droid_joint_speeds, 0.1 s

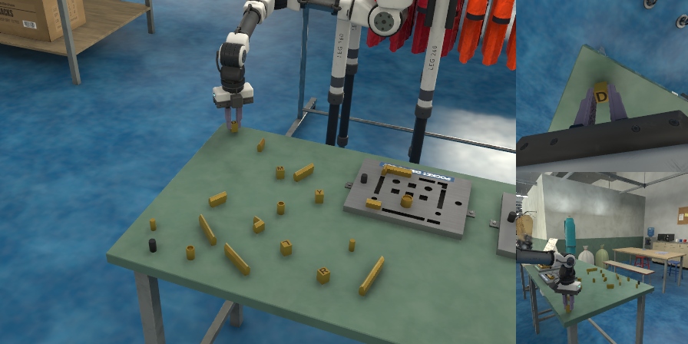R joints 95 97 -101 99 95 -78 -34, 596 -381 32, 0 0 -100, -60 80 0, 19. Torso joints 660. Base. Camera 2035 154 927, -78 -25 -57, -31 95 1

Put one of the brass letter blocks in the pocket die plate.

[-0.03, 0.25, 0.15, 0.13, 0.24, -0.09, -0.11, 1.00, 0.006, 0.000, 0.000, 0.00]
